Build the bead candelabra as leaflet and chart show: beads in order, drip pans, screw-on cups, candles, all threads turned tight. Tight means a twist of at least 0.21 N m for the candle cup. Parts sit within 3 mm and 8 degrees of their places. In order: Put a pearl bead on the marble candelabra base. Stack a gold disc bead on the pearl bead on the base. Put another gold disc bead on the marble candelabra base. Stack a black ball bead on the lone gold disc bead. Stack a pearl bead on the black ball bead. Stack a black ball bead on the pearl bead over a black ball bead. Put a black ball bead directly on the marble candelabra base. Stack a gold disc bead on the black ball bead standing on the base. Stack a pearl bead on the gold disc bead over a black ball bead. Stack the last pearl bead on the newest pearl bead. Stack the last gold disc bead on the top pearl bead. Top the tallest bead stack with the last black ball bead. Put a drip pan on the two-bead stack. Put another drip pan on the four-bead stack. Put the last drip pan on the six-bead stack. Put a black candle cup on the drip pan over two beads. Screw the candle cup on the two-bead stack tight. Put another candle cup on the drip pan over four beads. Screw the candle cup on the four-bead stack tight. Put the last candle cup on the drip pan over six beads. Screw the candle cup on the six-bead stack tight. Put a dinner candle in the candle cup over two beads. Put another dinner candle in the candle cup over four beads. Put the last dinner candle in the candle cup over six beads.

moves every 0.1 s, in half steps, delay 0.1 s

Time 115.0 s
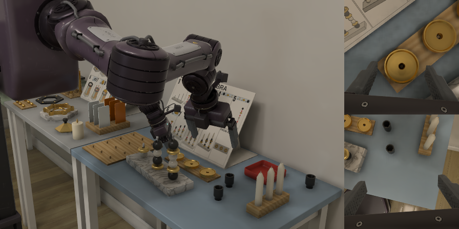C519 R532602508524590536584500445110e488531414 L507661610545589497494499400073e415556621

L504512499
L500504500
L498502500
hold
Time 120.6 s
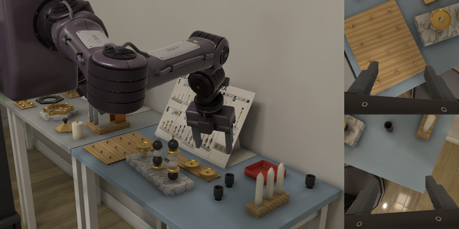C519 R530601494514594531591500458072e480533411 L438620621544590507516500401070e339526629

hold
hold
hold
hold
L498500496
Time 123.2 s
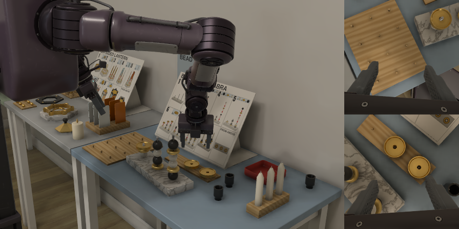C519 R522639577502590543600500494072e524532485 L438620621544590507516500401070e339526629

R493556555504490499500e482540565
R495548543504492498500
R498536529504494498500
R498524516502496500500
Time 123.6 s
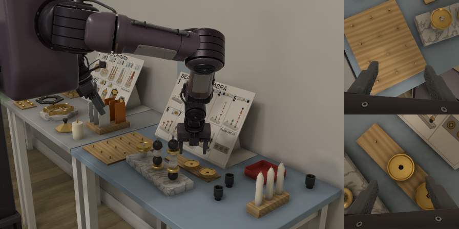C519 R521649587500589545600500501072e520540497 L438620621544590507516500401070e339526629

R499512504
hold
hold
hold
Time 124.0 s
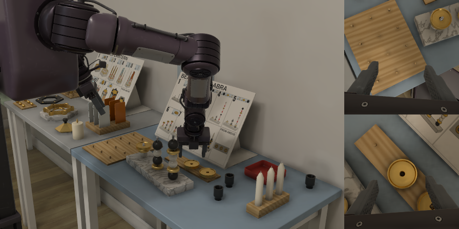C519 R521652589499589545600500502072e520542498 L438620621544590507516500401070e339526629

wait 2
R503498496
hold
R501498496
hold
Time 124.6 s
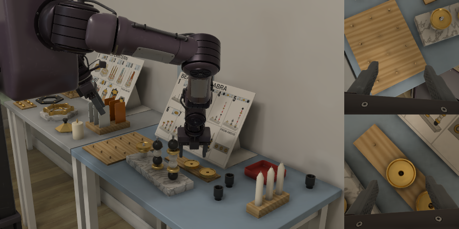C519 R521652589499589545600500502072e520542498 L438620621544590507516500401070e339526629

hold
R497516506
R496534515
R496540519
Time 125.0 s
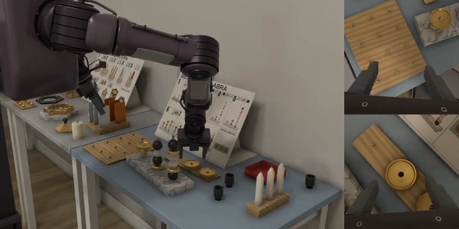C519 R521655591499589545600500502072e518545501 L438620621544590507516500401070e339526629

R498538518502500500500
R498530514
R499518508502500500479
R499510504
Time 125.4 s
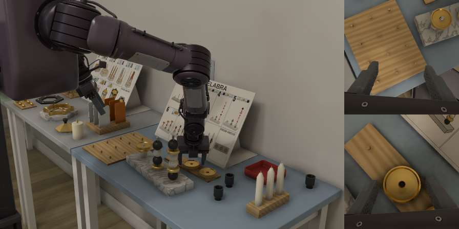C519 R521662594499589546600500502072e514550506 L438620621544590507516500401070e339526629

R500506500
hold
hold
hold
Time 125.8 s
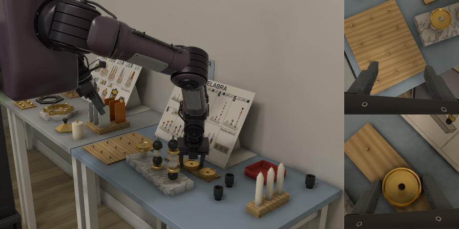C519 R521663595499589546600500502057e513551506 L438620621544590507516500401070e339526629

hold
L500498498
R500500498500500500492
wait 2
R498474496e508480501
R498448496
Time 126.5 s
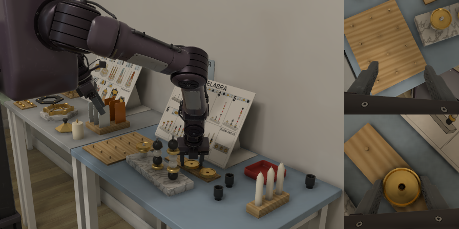C519 R521663595499589546600500502057e514549506 L438620621544590507516500401070e339526629

R491424493
R476412487
R461412479e526444468
R446420475
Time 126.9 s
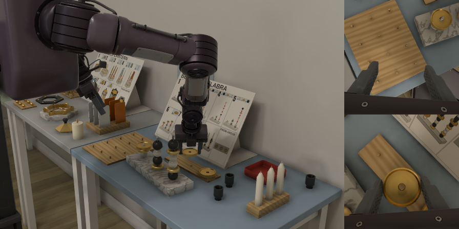C519 R516644593499589546600500502057e520538499 L438620621544590507516500401070e339526629

R438426470
R435430468
R435436468
R436440470e506470485
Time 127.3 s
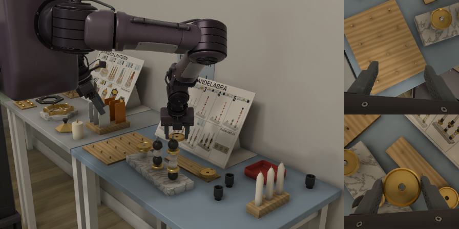C519 R504630587499589546600500502057e523530491 L438620621544590507516500401070e339526629

R444446473
R455456478
R468468484
R480478488
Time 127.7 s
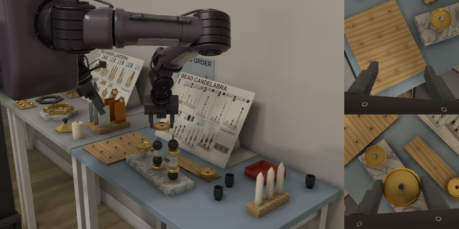C519 R492619582499589546600500502057e524526489 L438620621544590507516500401070e339526629

R489490491
R495496495
hold
hold
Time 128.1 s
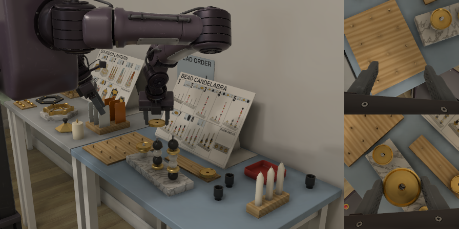C519 R490617581499589546600500502057e524525489 L438620621544590507516500401070e339526629

R500518498
R502536500
R502542500e497520510
R502538498e496516513
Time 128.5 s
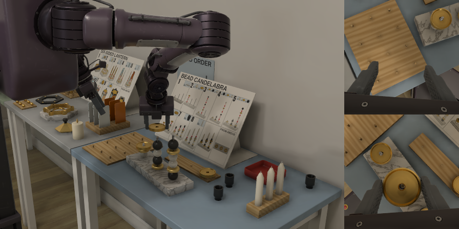C519 R490624582499589546600500502057e524528490 L438620621544590507516500401070e339526629

R498530496
R499522496
R499520496
R500522498500500500513
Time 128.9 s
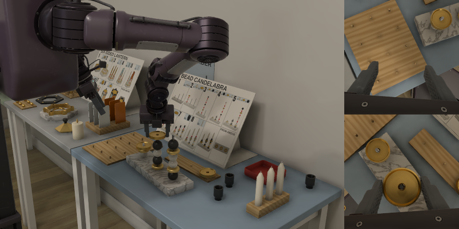C519 R490630582499589546600500502057e523532491 L438620621544590507516500401070e339526629

R500516498
hold
R500500498
hold
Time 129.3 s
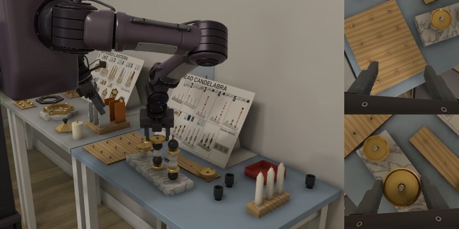C519 R490632582499589546600500502068e523533492 L438620621544590507516500401070e339526629

hold
R499498496
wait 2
R500474484
R509452473502500500503
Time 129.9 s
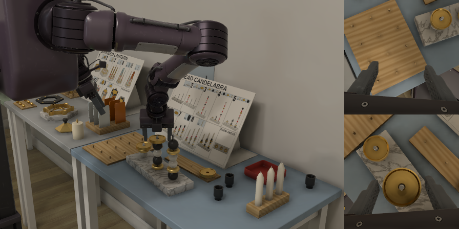C519 R490632581499589545600500502070e523532490 L438620621544590507516500401070e339526629

R538456469e509466457
R569472471500500500500
R590496478
R597522487500500500503
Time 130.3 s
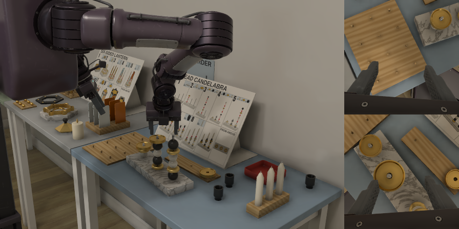C519 R501624575499589546600500502071e525526480 L438620621544590507516500401070e339526629

R592546492
R582560491
R571570491e497528521
R565572492500500500500
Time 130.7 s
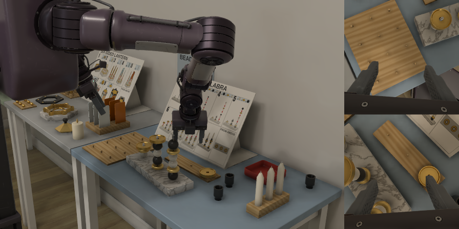C519 R521635574499589546600500502073e524531480 L438620621544590507516500401070e339526629

R556564493
R545552492
R533538494
R522524495
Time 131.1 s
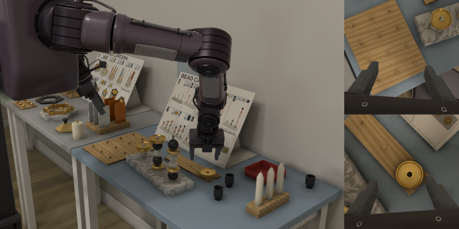C519 R533649572499589546600500502073e523538484 L438620621544590507516500401070e339526629

R510510499
hold
hold
hold
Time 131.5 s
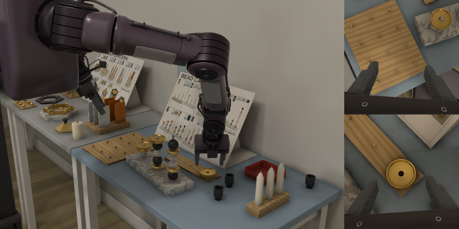C519 R535651572499589546600500502073e523539484 L438620621544590507516500401070e339526629

R499500496
R500502498
R499516506
R496532515
R496542519498500500500
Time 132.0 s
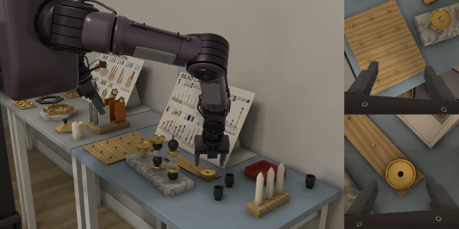C519 R535654573499589546600500502073e522542487 L438620621544590507516500401070e339526629

R498538518
R498530514e486520534
R497520508500500498479
R499510504
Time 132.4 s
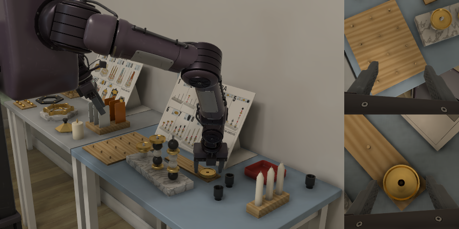C519 R535662578499589545600500502073e519547494 L438620621544590507516500401070e339526629

R498506500
R500502498
hold
hold
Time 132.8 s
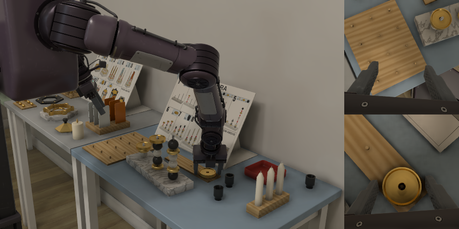C519 R534663578499589545600500502058e519548495 L438620621544590507516500401070e339526629

hold
hold
R500500498502500500492
hold
hold
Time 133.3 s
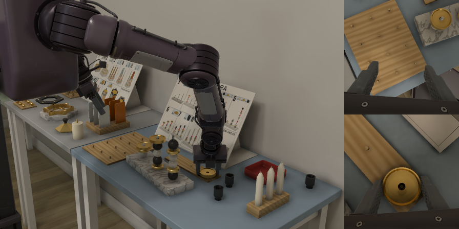C519 R534663578499589545600500502057e519548495 L438620621544590507516500401070e339526629

R500476498
R498450496
R487426492
R473416481
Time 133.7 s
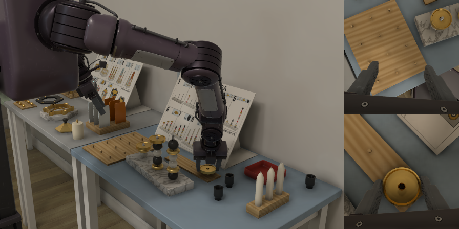C519 R534656578500589545600500502057e522542490 L438620621544590507516500401070e339526629

R462414475e517446461
R456418471
R454420470
R452422470
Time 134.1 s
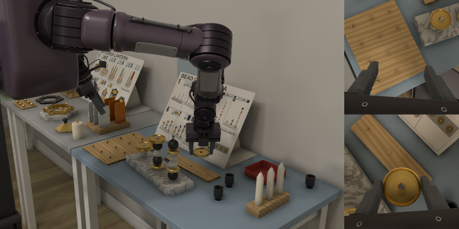C519 R525638573500589546600499502057e524530478 L438620621544590507516500401070e339526629

R452420472498500500500
R452422472e502460466
R454422472e500462468
R454428472e496468468
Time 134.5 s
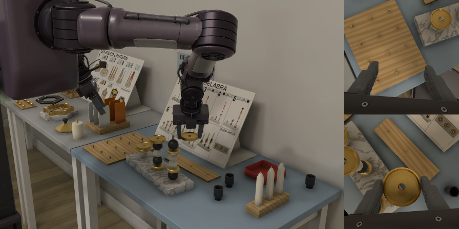C519 R515620567500589545600499502057e524522468 L438620621544590507516500401070e339526629

R458442473
R460458475
R469474480
R478484487
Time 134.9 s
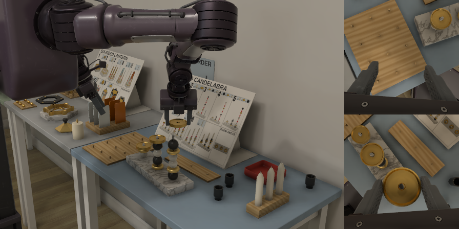C519 R506609561500589545600499502057e523518462 L438620621544590507516500401070e339526629

R487492492
hold
hold
hold
hold
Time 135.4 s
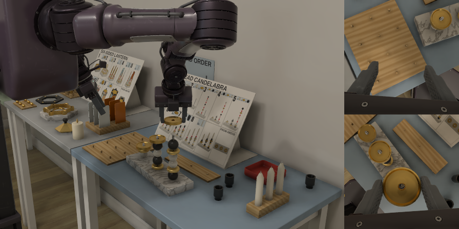C519 R504608560500589545600500502057e523518462 L438620621544590507516500401070e339526629

hold
R498500498
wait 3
R499518496
R499536496
R500540498
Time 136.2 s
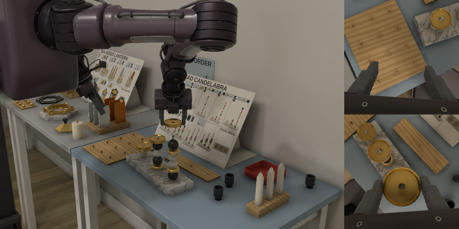C519 R504612560499590545600500502057e523520463 L438620621544590507516500401070e339526629

R500536498
R500528498e504508512
R499522496e503504510
R500520498
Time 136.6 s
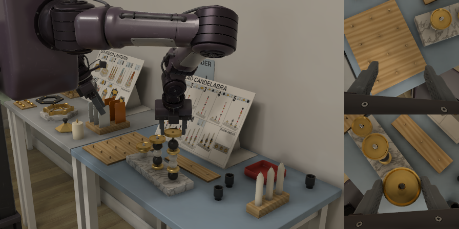C519 R504620560500590545600500502057e524522465 L438620621544590507516500401070e339526629

R498522498500502502513
R498514496
R499506496
R500502498
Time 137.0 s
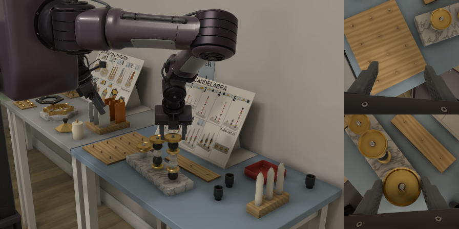C519 R504623560499589545600500501070e524524465 L438620621544590507516500401070e339526629

hold
hold
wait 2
R499486476
R504474455500500500476
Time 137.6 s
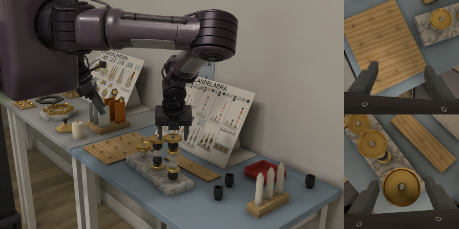C519 R504622560499589545600500501070e523524463 L438620621544590507516500401070e339526629

R527472440496500499500
R552478437488502500500
R575494456484504500500e497480490
R592510476480504501500
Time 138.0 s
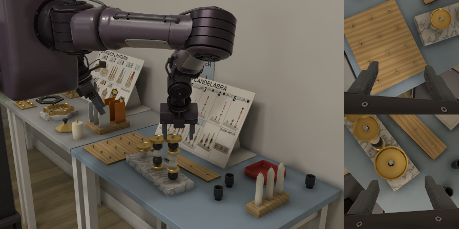C519 R512617547500592540600500500063e521520453 L438620620544590507516500401070e339526629

R597518485476504501500
R595518488476506501500
R595516484478506499500
R592516482480506499500e510492563
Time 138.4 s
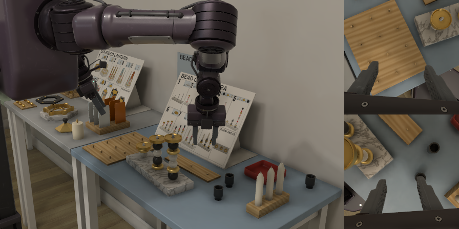C519 R534621544500597523600501496046e523519463 L438620621544590507516500401070e339526629

R590514482480504499500
R589512484480504499500
R577512486482504500500
R561510490484504500500
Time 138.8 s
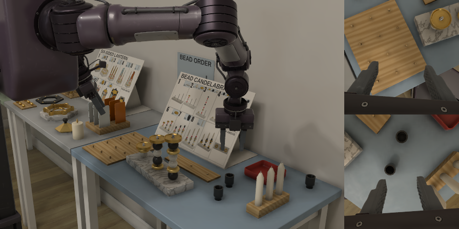C519 R554625540500600508600501493046e525519478 L438620621544590507516500401070e339526629

R545506492490502497500
R529504492494502499500
hold
R501498496498500498500
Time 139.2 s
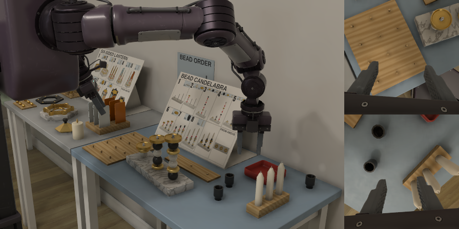C519 R563626539500600501600501491046e525520484 L438620621544590507516500401070e339526629

hold
hold
hold
B504499500
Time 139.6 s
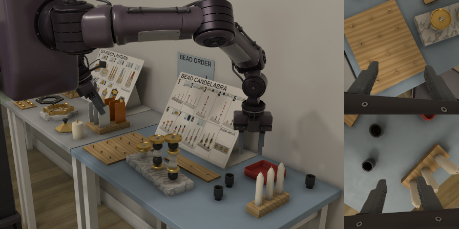C519 R563626539500600500600500491046e525520485 L438620621544590507516500401070e339526629

B511496500
B520492500
B527490500
B534487499
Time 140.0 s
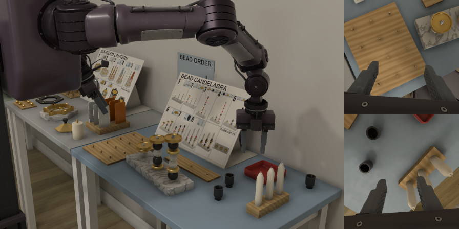C519 R568625541501600500600499491046e533520488 L443620623544589507516500401070e348526632

B539485499
B543484499
B545483499
B546483499
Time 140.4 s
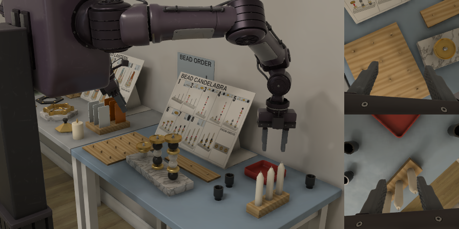C519 R587626547500600500600500490046e551520494 L463620629544590507516500401070e367526639

B545483499
B543483499
B540485499
R498498496 B535487499
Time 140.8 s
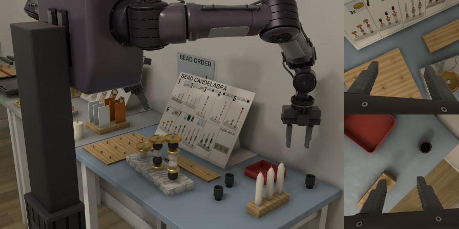C519 R608626553500600500600500490046e571520500 L483620636544590507516500401070e386526645

B529489499
B522491500
B514495500
B506498500
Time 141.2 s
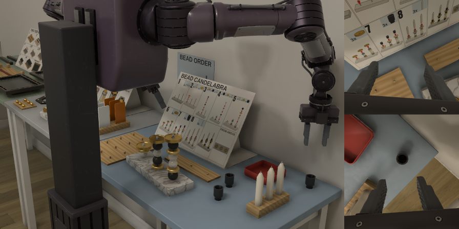C519 R620627557500600500600500490046e581520503 L496620640544590507515500401070e397526649

hold
hold
hold
hold
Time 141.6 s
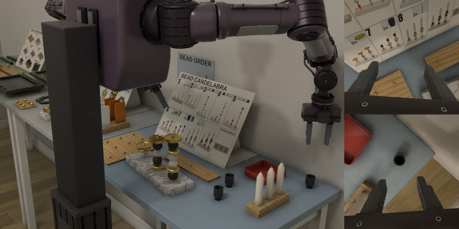C519 R620626557500600500600500490046e582520503 L495620640544590507515500401070e397526649

hold
hold
hold
hold
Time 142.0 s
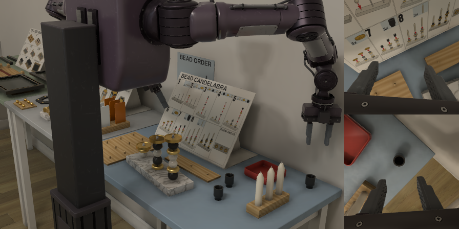C519 R621627557500600500600500490046e582520504 L496620640544590506515500401070e397526649

R496518499
R498542500
R498562502
R499568504e494556529
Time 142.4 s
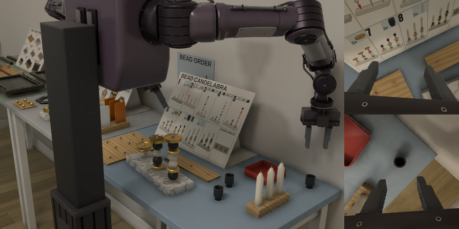C519 R620633558500600500600500490046e581525507 L496620640544590507515500401070e397526649

R498564502
R498552498
R496536499
R496524499
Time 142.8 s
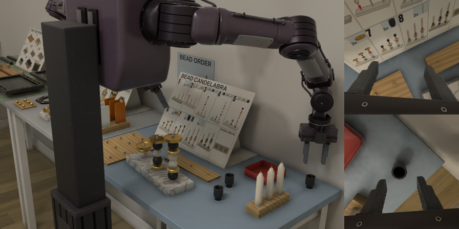C519 R620646558500600500600500490046e580534511 L496620640544590507515500401070e397526649

R498510498
R498502498
hold
hold
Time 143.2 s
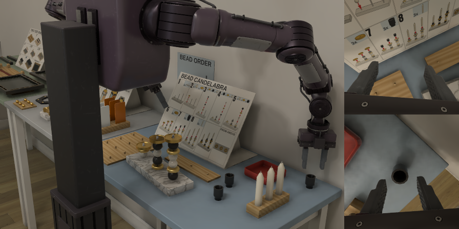C519 R620649559500600500600500490046e579536511 L496620640544590507515500401070e397526649

hold
hold
R499498496
hold
R499498496
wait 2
R498508498500494500500
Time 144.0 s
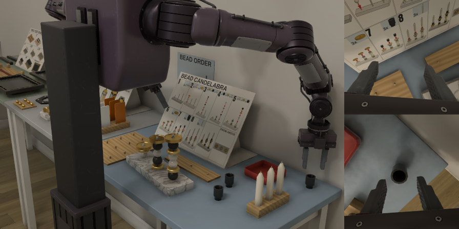C519 R620649558500600500600500490046e579536511 L496620640544590507515500401070e397526649

R496522499500486500500
R492530497500484500500
R494530497500484500500
R496532497502488500500
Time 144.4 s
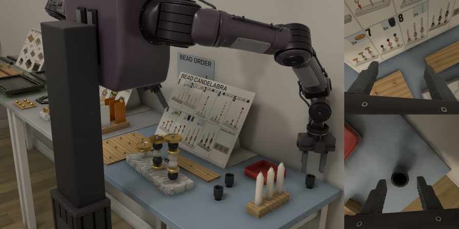C519 R619654558500600500600500500046e578539514 L496620640544590507515500401070e397526649

R496534499502492500500
R498528496
R498520496500500500480
R498512498500500500500
